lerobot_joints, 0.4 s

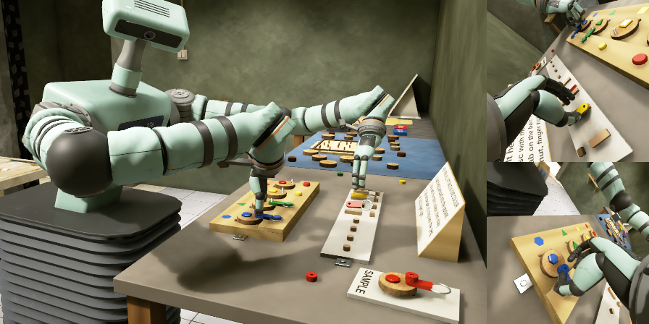R joints 93 65 -61 99 147 -88 -32, 525 -121 839, 0 0 -100, -33 94 0, 15, tips 14 20 91, 14 58 92, 5 36 62. L joints 96 37 -35 47 129 -111 -26, 692 122 849, 0 1 -100, 0 100 1, 24, tips 13 -21 105, 20 -58 106, 6 -57 105. Torso joints 90. Base. Camera 776 -846 1118, -35 91 -23, 93 37 1
{"right_j1.pos": 93.1, "right_j2.pos": 64.9, "right_j3.pos": -60.7, "right_j4.pos": 98.7, "right_j5.pos": 147.2, "right_j6.pos": -87.8, "right_j7.pos": -32.0, "right_grip.pos": 18, "right_thumb_x.pos": 14.1, "right_thumb_y.pos": 19.8, "right_thumb_z.pos": 90.8, "right_index_x.pos": 14.0, "right_index_y.pos": 58.5, "right_index_z.pos": 91.7, "right_middle_x.pos": 5.1, "right_middle_y.pos": 36.1, "right_middle_z.pos": 61.7, "left_j1.pos": 95.5, "left_j2.pos": 36.7, "left_j3.pos": -35.4, "left_j4.pos": 46.8, "left_j5.pos": 128.7, "left_j6.pos": -111.0, "left_j7.pos": -26.2, "left_grip.pos": 30, "left_thumb_x.pos": 12.8, "left_thumb_y.pos": -20.9, "left_thumb_z.pos": 104.6, "left_index_x.pos": 20.4, "left_index_y.pos": -57.7, "left_index_z.pos": 105.6, "left_middle_x.pos": 5.9, "left_middle_y.pos": -57.3, "left_middle_z.pos": 105.1, "t1.pos": 89.9, "forward.pos": 0.0, "left.pos": 0.0, "turn_left.pos": 0.0}

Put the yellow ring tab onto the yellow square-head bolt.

{"right_j1.pos": 93.9, "right_j2.pos": 65.2, "right_j3.pos": -60.6, "right_j4.pos": 98.5, "right_j5.pos": 148.2, "right_j6.pos": -88.6, "right_j7.pos": -31.5, "right_grip.pos": 19, "right_thumb_x.pos": 13.7, "right_thumb_y.pos": 19.8, "right_thumb_z.pos": 90.8, "right_index_x.pos": 13.9, "right_index_y.pos": 58.5, "right_index_z.pos": 91.7, "right_middle_x.pos": 5.1, "right_middle_y.pos": 36.2, "right_middle_z.pos": 61.3, "left_j1.pos": 95.5, "left_j2.pos": 36.7, "left_j3.pos": -35.4, "left_j4.pos": 46.8, "left_j5.pos": 128.7, "left_j6.pos": -111.0, "left_j7.pos": -26.2, "left_grip.pos": 30, "left_thumb_x.pos": 12.9, "left_thumb_y.pos": -20.7, "left_thumb_z.pos": 104.7, "left_index_x.pos": 20.3, "left_index_y.pos": -57.8, "left_index_z.pos": 105.6, "left_middle_x.pos": 5.8, "left_middle_y.pos": -57.4, "left_middle_z.pos": 105.0, "t1.pos": 89.9, "forward.pos": -0.1, "left.pos": 0.2, "turn_left.pos": 0.0}
